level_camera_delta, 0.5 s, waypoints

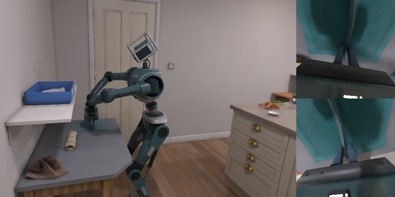R -490 650 1740, -1 100 -2, -97 -1 -24, 16. L -437 650 1555, 1 100 0, 97 -1 24, 16. Base. Camera 1426, 1 24 97, 100 -4 0

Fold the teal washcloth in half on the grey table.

R501503500500500499493 L500502500500500500493 B500500500
